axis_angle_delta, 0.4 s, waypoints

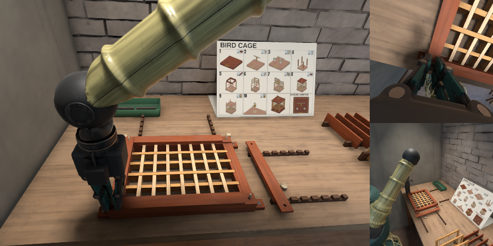R 487 231 67, 0 0 -100, -13 -99 0, 13. Camera 190 154 450, 80 -20 -57, -21 -98 4

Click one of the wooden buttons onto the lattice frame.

position: 0.0 -0.1 -1.4; rotation: -0.01 0.99 0.10 0.1; gripper: 0.1
